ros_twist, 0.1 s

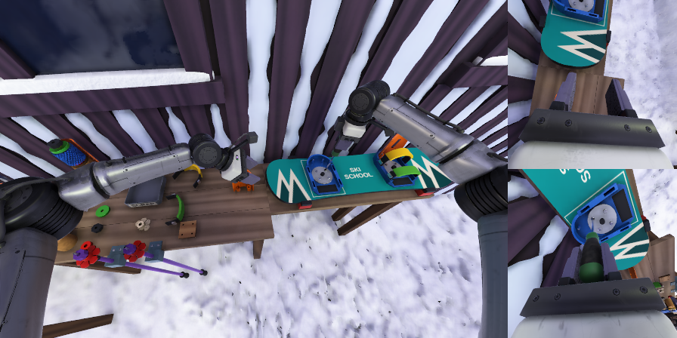R 619 -361 221, 0 0 -100, -93 38 0, 29. L 537 -35 207, 0 -71 -71, -100 0 0, 50. Base. Head -6 55. Camera 232 -8 661, 57 -6 -82, -11 -99 0

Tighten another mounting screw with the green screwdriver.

right_twist: {linear: {x: 0.001, y: -0.004, z: 0.000}, angular: {x: 0.02, y: 0.00, z: -2.14}}
right_gripper: {position: 0.000}
left_twist: {linear: {x: 0.000, y: 0.000, z: 0.000}, angular: {x: 0.00, y: 0.00, z: 0.00}}
left_gripper: {position: 0.050}
cmd_vel: {linear: {x: 0.000, y: 0.000}, angular: {z: 0.00}}
head: {pan: 0.00, tilt: 0.00}
